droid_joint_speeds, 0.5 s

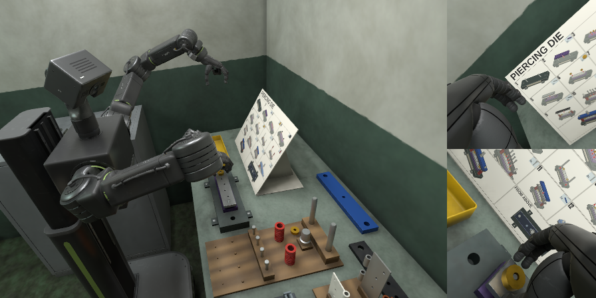R joints 111 14 -112 119 60 -69 102, 442 45 69, 0 0 -100, 98 21 0, 38, tips 12 13 104, 20 64 106, 6 64 105, -8 35 50, -18 34 46. L joints 151 62 -121 99 -81 79 -148, 500 329 334, 0 0 -100, -100 0 0, 65, tips 13 0 104, 20 -78 105, 5 -78 105, -8 -34 56, -18 -33 50. Torso joints 610. Base. Camera 357 -743 680, 11 83 -54, 98 -19 -9

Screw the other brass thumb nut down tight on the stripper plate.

[0.13, 0.53, -0.12, 0.01, 0.08, 0.40, -0.87, 0.55, 0.000, 0.000, 0.000, 0.000, 0.000, 0.000, 0.000, 0.000, 0.000, 0.000, 0.001, 0.002, -0.002, 0.002, 0.001, 0.00, 0.00, 0.00, 0.00, 0.00, 0.00, 0.00, 0.19, 0.000, 0.000, 0.000, 0.000, 0.000, 0.000, 0.000, 0.000, 0.000, 0.000, 0.000, 0.000, 0.000, 0.000, 0.000, 0.001, 0.000, 0.000, 0.000]
